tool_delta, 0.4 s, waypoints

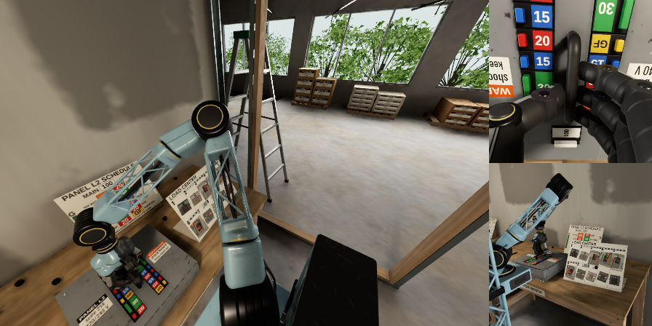R -449 697 280, -3 100 -4, -52 -5 -85, 4, tips 0 -15 175, 30 13 178, 0 13 177, -30 14 178. Base. Camera 836, 0 56 83, 100 0 0

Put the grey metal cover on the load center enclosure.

R500500506500500500496t500522489i500487494m500487495r500486494 B500500500
